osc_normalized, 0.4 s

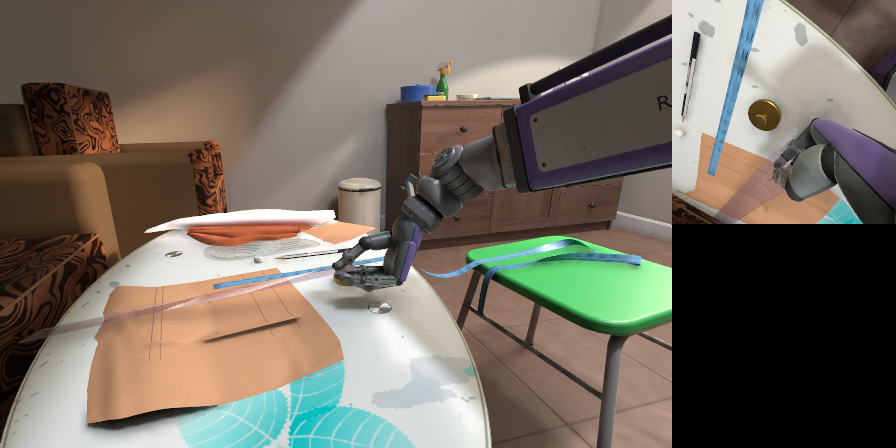R 320 -483 501, 97 -12 -19, -19 3 -98, 0, tips 16 43 121, 21 54 121, 2 50 123, -12 49 118, -28 50 106. Camera 453 27 733, -23 -93 -29, -97 24 -2

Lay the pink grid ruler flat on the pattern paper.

[0.000, -0.001, -0.034, 0.034, 0.280, 0.000, 1.00, -0.010, -0.194, 0.112, 0.007, 0.133, 0.057, -0.017, 0.068, 0.034, -0.004, 0.010, 0.001, 0.000, 0.000, 0.000]
